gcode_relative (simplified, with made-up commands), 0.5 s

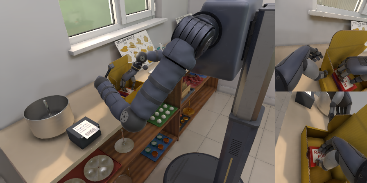R 552 28 839, 1 1 -100, 50 87 1, 28, tips 16 27 123, 21 69 125, 4 72 125, -12 74 122, -27 75 110. L 603 143 919, 12 -72 -69, -99 -2 -15, 45, tips 14 -16 124, 21 -76 125, 4 -76 125, -12 -77 122, -28 -79 109. Base. Camera -154 756 1433, 56 -64 -52, -78 -62 -8

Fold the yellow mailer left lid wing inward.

T1 G91 G1 X0.0 Y0.0 Z0.0 A0.0 B0.0 C0.0 S34.4
T2 G91 G1 X8.0 Y-31.8 Z1.2 A-0.1 B5.1 C2.0 S29.4
T2 M100 (thumb) -1.5 -9.4 -0.2
T2 M100 (index) 0.0 6.9 0.0
T2 M100 (middle) 0.0 8.6 0.0
T2 M100 (ring) 0.0 11.5 0.0
T2 M100 (little) -0.1 9.8 0.0
